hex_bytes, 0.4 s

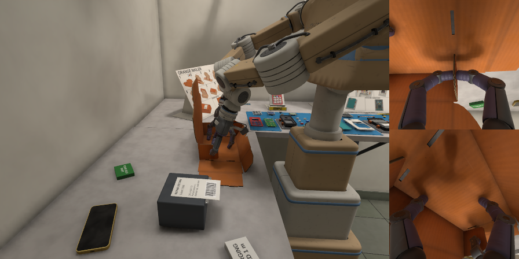R 98 394 829, -16 97 -16, 68 0 -73, 97, tips 0 -58 146, 0 55 146. L 56 378 701, -33 94 7, -11 3 -99, 0, tips 0 10 129, 0 -5 130. Base. Camera 412, 0 38 93, 100 1 0

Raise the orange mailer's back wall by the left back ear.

8008008008008008003D280080080080080080087875396F7F39C1800FFD800800800800800800800800800
